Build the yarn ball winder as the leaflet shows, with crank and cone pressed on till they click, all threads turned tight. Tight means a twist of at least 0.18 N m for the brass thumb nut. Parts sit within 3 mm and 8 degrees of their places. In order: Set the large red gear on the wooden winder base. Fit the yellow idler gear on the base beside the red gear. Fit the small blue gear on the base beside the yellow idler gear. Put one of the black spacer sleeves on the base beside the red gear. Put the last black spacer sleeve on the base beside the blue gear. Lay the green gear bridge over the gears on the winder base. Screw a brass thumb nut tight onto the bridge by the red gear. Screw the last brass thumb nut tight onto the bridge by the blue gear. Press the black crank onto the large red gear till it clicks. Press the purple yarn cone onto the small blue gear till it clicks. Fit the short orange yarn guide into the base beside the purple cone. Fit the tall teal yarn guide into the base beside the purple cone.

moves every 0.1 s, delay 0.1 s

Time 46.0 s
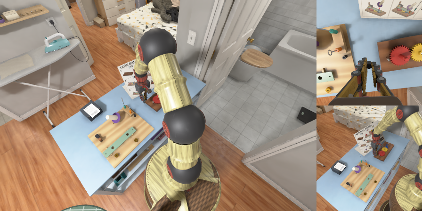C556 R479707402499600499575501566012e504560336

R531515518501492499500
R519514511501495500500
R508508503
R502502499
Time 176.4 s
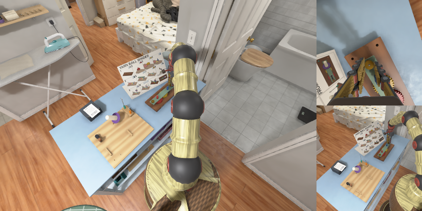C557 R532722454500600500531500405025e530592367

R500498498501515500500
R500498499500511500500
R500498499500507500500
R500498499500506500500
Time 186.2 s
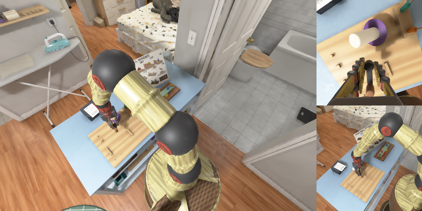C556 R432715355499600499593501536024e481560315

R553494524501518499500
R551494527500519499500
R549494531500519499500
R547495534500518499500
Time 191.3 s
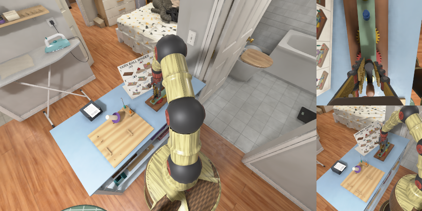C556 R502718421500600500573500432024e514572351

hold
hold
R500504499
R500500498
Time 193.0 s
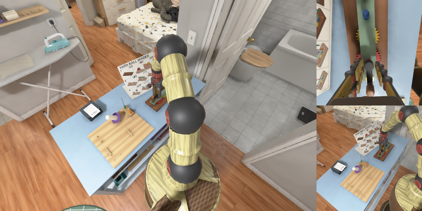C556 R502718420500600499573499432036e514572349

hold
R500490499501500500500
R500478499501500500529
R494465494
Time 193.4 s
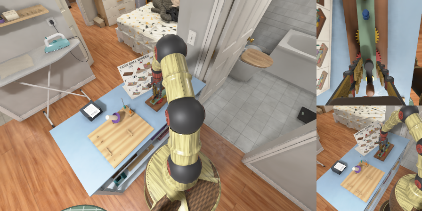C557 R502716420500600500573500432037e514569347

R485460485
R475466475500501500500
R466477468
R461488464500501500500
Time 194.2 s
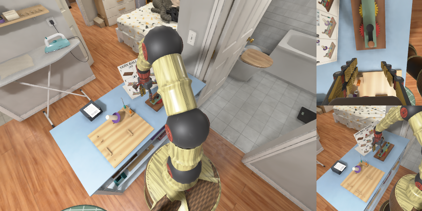C556 R480699401501600501572500431066e506556330

R456499468
R454499470
R453500472
R452500475500501501500
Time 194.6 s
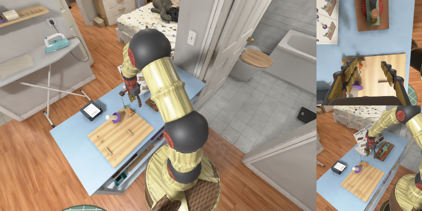C556 R458700386501600502571500430066e495555323

R452500477
R451499479
R450499480499501501500
R451499481
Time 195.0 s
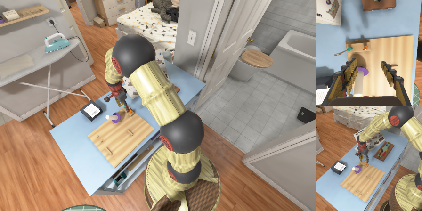C556 R440700378501600502571500429066e487556320

R453500483500501501500
R461499486
R472499489
R485499494
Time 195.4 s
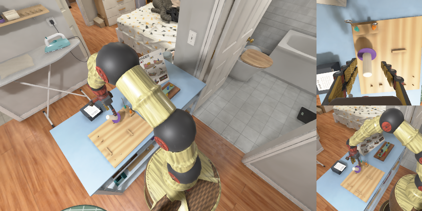C556 R420700370502600502570500428066e477560317

hold
hold
hold
R501498500500500500500
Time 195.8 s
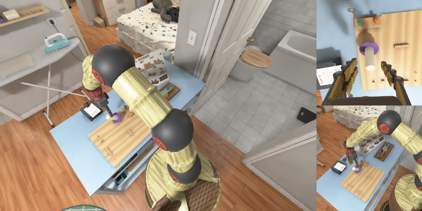C556 R417700369501600502570501428066e476561317

hold
R501501500500500500484
R502509500500498500500
R503516500500497500500
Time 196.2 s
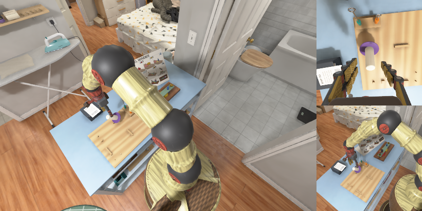C556 R416701369501600502570500428066e475562318

R503522500500497500500
R502523500500497500500
R502523500
R502519500
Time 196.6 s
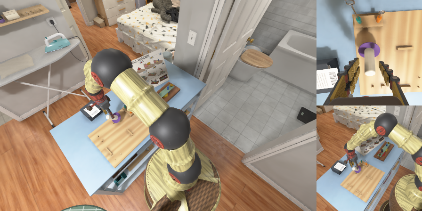C556 R417711369502600501573499432050e471567321

R502514500
R502509499
hold
hold
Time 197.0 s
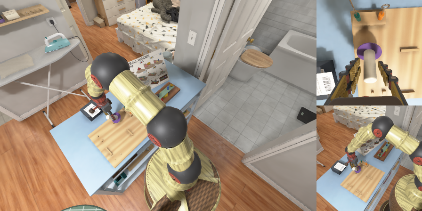C556 R417717369502600501573500432050e470570322

hold
R502499500500500500470
hold
hold
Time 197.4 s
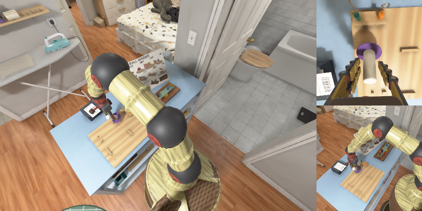C556 R417717369502600502573500432050e470570322

hold
hold
hold
hold
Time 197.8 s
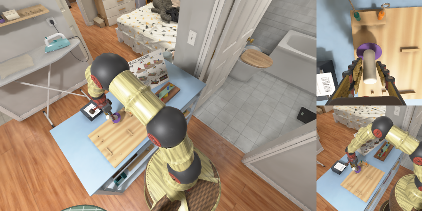C556 R417717369502600502573500432036e470570322

R501498500
hold
hold
hold
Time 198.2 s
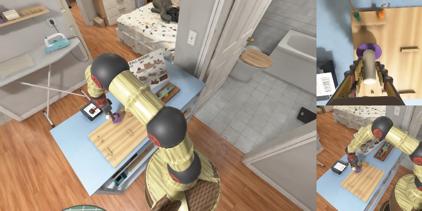C556 R417717369502600502573500432034e470570322

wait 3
R502498500
R503497500
hold
R502498500
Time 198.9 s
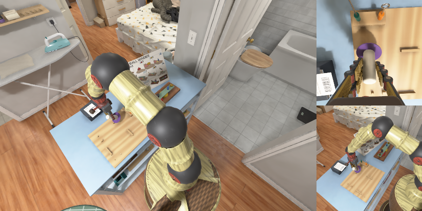C556 R417717369501600502573500432034e470570322

hold
hold
R502495500
R502490500
R502482500
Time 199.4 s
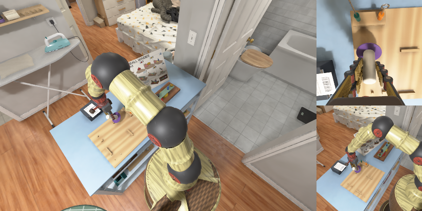C556 R417716369501600501573500432034e470570322

R502475500
R501466500
R501457500
R500449500
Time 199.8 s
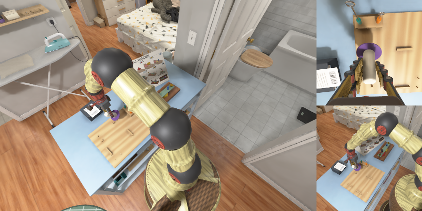C556 R417705369501600502573500432034e474564319

R501444500
R502443502500499500500
R505444503500497500500
R514454510499489500500
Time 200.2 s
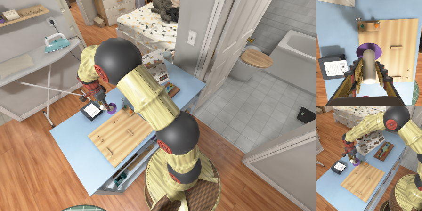C556 R418680370501600503574501433034e483551311

R526467519499477499500
R536483526499470500500
R541495529499469500500
R542502529500469500500
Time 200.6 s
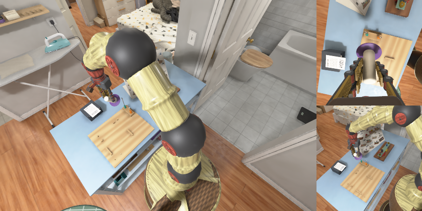C556 R431672380500600501594501466034e492548312

R541505528500468499500
R540507527501468499500
R540508527501468500500
R540508528500468500500
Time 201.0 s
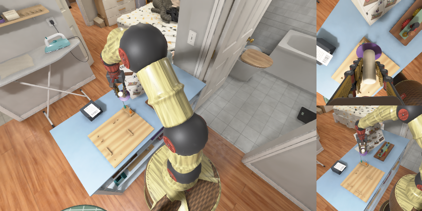C556 R447675391499600501599501512034e497548317

R541508528500468500500
R540508528500468500500
R540507528501468499500
R540507527501469499500
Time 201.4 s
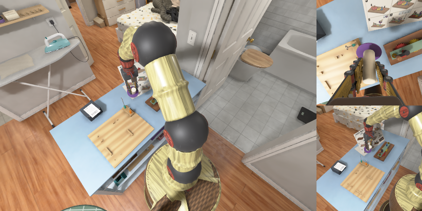C556 R462678402498600500586501550034e501550323

R540507527501469500500
R540507527501468500500
R540508528501468499500
R539508527501468499500
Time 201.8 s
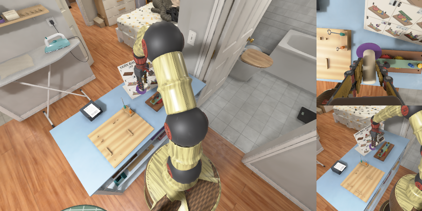C556 R479682414498600500555501584034e507554330

R538507527501468500500
R539507527501468500500
R539507527501469499500
R539507526501469499500
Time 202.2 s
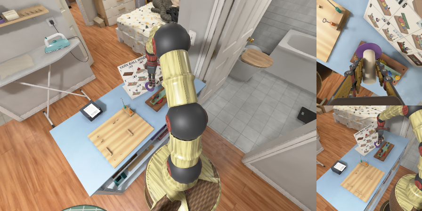C556 R495686426499600499511501599034e513559339

R539507526501468499500
R539507527501468500500
R539507527501468500500
R538507527501469500500
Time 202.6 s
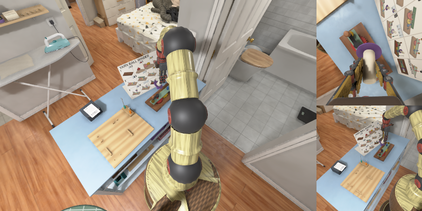C556 R512690438499600499465501594034e520565347

R537508525501469499500
R532506522501474499500
R524504516501480500500
R514501508501488500500
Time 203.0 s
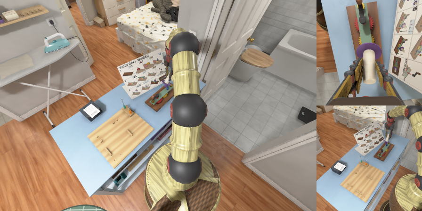C557 R527694449500600499429501570034e527575356

hold
hold
hold
hold
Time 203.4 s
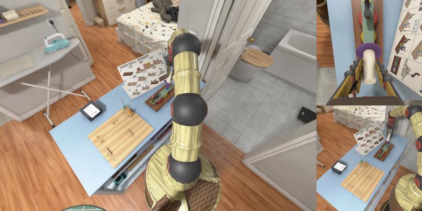C557 R528694450500600500426500567034e528575357

hold
R500498499
R499498498
hold
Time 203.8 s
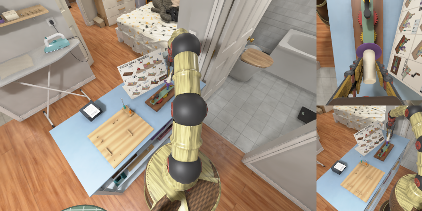C557 R528695450500600500426500567034e528575357

hold
hold
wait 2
R500500498500499500500
R500503497
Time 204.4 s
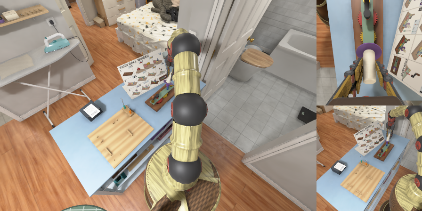C557 R528695450500600500426500567034e528575357

R500504497500499499500
R500504498
R500503498
R501504498
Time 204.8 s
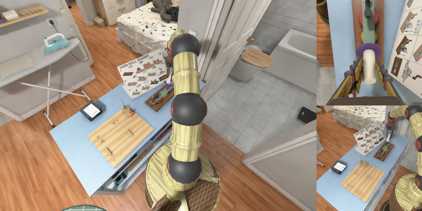C557 R528697449501600499425501566034e527576357

R501503499
R500504499
R500503498
R500503498
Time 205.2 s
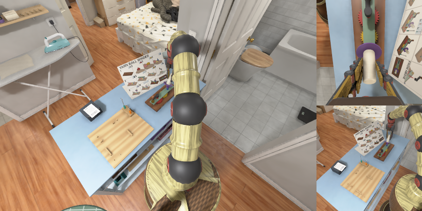C557 R528700449501600499425501566034e527577358

R500502498
hold
R500498499
R500498498
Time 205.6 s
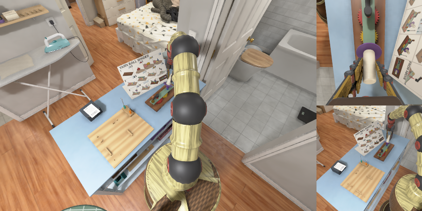C556 R528700450501600500425501566034e528578359

hold
hold
hold
hold
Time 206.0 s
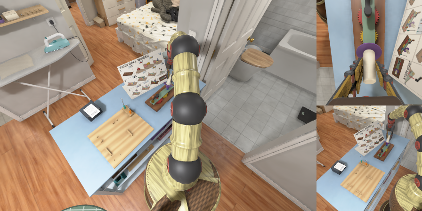C557 R528700449501600500425501566034e528578358

R500501498
R500505498
R500507498
R500509498
R500510498
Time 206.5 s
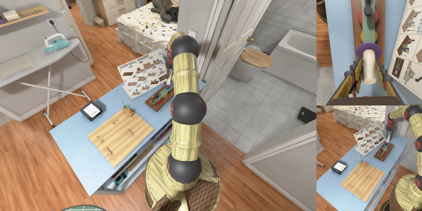C556 R528700450501600500425501566034e527578360

R499511497
hold
R499509496
R499504496
R499500495
